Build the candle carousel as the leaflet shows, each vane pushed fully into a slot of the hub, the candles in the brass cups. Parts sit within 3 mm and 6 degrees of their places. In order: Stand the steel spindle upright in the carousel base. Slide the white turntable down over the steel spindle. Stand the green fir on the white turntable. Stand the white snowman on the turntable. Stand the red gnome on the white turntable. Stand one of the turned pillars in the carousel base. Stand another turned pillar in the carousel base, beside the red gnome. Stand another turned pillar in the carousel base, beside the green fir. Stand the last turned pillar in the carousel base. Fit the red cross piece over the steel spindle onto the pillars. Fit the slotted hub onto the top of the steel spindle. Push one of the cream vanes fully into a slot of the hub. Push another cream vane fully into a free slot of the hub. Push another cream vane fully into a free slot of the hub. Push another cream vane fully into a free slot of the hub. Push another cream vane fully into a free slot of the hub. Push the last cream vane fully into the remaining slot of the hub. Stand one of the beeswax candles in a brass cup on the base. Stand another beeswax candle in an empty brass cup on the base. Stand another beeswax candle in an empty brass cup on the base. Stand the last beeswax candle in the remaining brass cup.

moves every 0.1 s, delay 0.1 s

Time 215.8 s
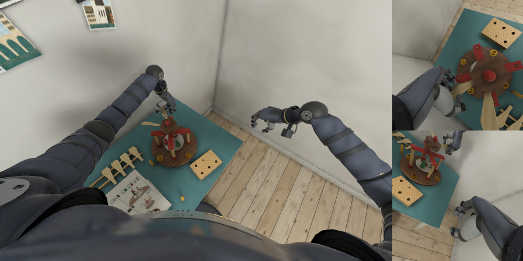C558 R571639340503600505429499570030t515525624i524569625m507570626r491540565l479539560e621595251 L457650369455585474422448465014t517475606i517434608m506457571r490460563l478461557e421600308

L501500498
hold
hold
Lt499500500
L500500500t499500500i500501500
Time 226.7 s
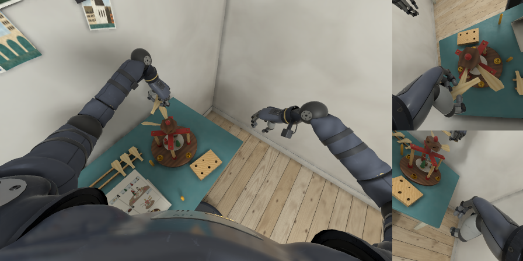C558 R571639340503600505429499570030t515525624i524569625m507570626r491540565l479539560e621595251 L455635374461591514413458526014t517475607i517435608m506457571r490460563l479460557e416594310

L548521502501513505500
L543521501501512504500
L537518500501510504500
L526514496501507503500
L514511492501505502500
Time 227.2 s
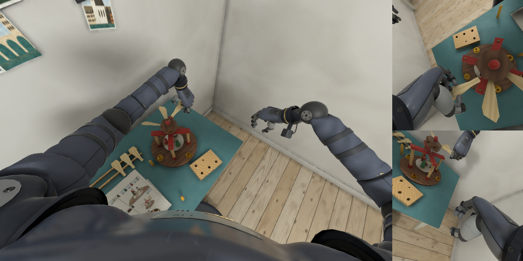C558 R571639340503600505429499570030t515525624i524569625m507570626r491540565l479539560e621595251 L479646375457587524425450544014t517475607i517435608m506457571r490460563l479460557e437594315

L502508489501503501500
L496503490
L496501494
hold
hold
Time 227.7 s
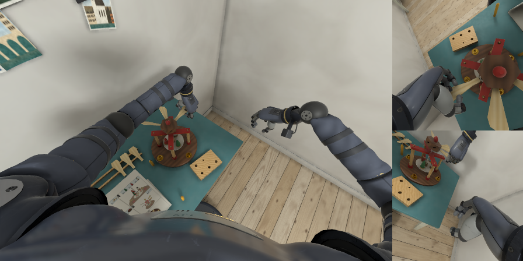C558 R571639340503600505429499570030t515525624i524569625m507570626r491540565l479539560e621595251 L482649371456586527429448547014t517475607i517435608m506457571r490460563l479460557e437597314

L500500500499500500500
hold
L499499500500501500500
L499498500500501500500
L499498499
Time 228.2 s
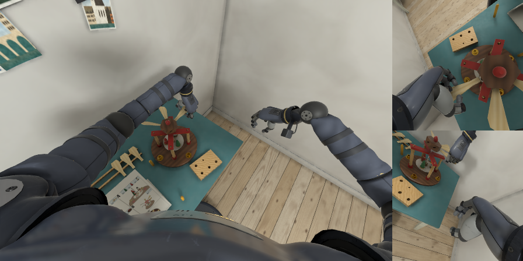C558 R571639340503600505429499570030t515525624i524569625m507570626r491540565l479539560e621595251 L481649371456586527429449548014t517475607i517435608m506457571r490460563l479460557e437597314

L499499499
L498500498
L497500497
L497501496
L497501496
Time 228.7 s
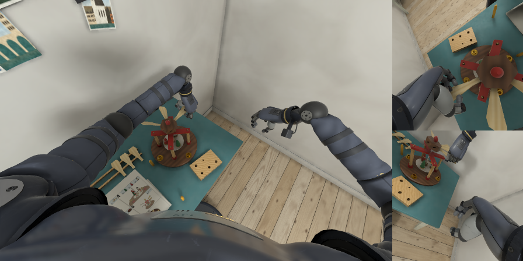C558 R571639340503600505429499570030t515525624i524569625m507570626r491540565l479539560e621595251 L481649370456586527429449548014t517475607i517435608m506457571r490460563l479460557e436597313

L498500497
hold
hold
hold
L497501497
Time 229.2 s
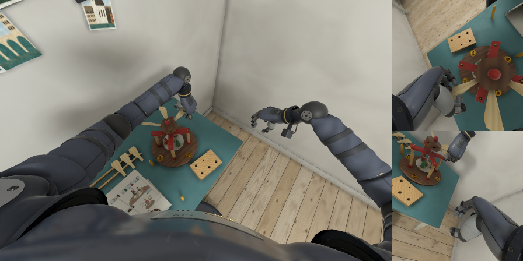C558 R571639340503600505429499570030t515525624i524569625m507570626r491540565l479539560e621595251 L480649369456586527429449548014t517475607i517435608m506457571r490460563l479460557e434598313

L495501494499499500500
L494501493
L494501494
L496501496
hold
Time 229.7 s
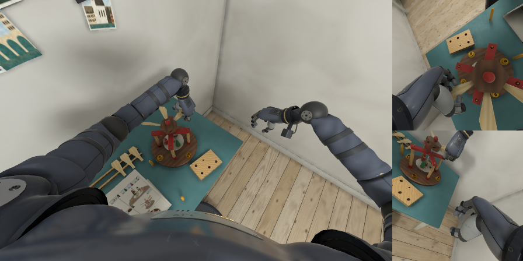C558 R571639340503600505429499570030t515525624i524569625m507570626r491540565l479539560e621595251 L478650367456586526429449548014t517475607i517435608m506457571r490460563l479460557e432599311

L500500499
hold
hold
hold
L499500501500498499500
L498500502500496499500
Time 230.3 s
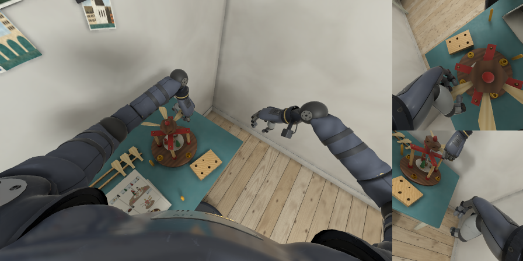C558 R571639340503600505429499570030t515525624i524569625m507570626r491540565l479539560e621595251 L477650366456586526428449548014t517475607i517435608m506457571r490460563l479460557e431599311

L496500503500493500500
L494500504500489500500
L492500505500487500500
L490500505500486500500
L490500505500485500500
